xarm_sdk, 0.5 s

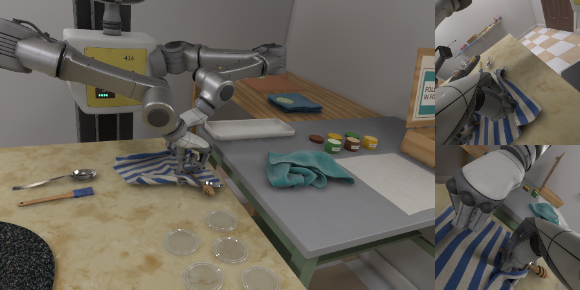R 615 80 771, -1 0 -100, 0 100 0, 0, tips 18 42 124, 19 59 124, 7 48 67, -11 47 60. L 497 91 776, -1 0 -100, -4 100 0, 0, tips 18 -48 133, 26 -54 136, 6 -53 134, -11 -51 131. Base. Camera 1307 -284 1245, -76 48 -44, 48 87 13
right.set_servo_cartesian([615.3, 80.1, 770.6, 179.9, -0.3, 179.8])
right.set_gripper_position(0)
right.move_thumb(18.0, 41.6, 123.7)
right.move_index(19.3, 58.8, 124.4)
right.move_middle(7.1, 48.4, 67.3)
right.move_ring(-10.9, 46.8, 60.2)
left.set_servo_cartesian([497.4, 91.5, 775.6, -179.8, -0.5, -178.0])
left.set_gripper_position(0)
left.move_thumb(18.2, -48.0, 133.5)
left.move_index(26.0, -54.3, 135.8)
left.move_middle(6.2, -53.3, 134.1)
left.move_ring(-11.2, -51.1, 131.4)
base.move(0.0, 0.0, 0.0)

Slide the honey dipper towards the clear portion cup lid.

right.set_servo_cartesian([629.1, 79.8, 769.9, 180.0, -0.3, 179.8])
right.move_thumb(20.0, 58.2, 116.1)
right.move_index(22.3, 44.6, 116.1)
left.set_servo_cartesian([497.2, 92.6, 769.0, -180.1, -0.5, -178.0])
left.move_thumb(20.2, -66.1, 126.3)
left.move_index(21.6, -40.3, 130.0)
left.move_middle(6.0, -50.0, 132.4)
left.move_ring(-11.2, -51.0, 131.4)
